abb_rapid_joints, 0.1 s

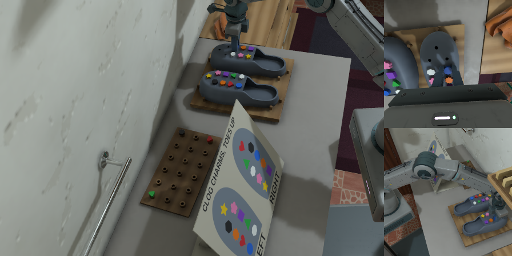R joints 50 55 8 65 -7 59 -26, 515 -472 99, 1 0 -100, -29 -96 0, 19. Torso joints 591. Base. Camera 564 863 1272, 7 -63 -77, -100 -1 -8
MoveAbsJ [50.2,55.4,7.7,65.4,-7.1,59.3,-25.5], vmax, fine, tool0;
g_MoveTo 19.0;
Set_torso [591.2];
Set_base [0.0,0.0,0.0];

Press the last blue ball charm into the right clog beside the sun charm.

MoveAbsJ [50.1,55.2,7.7,65.1,-7.0,59.9,-25.5], vmax, fine, tool0;
g_MoveTo 9.6;
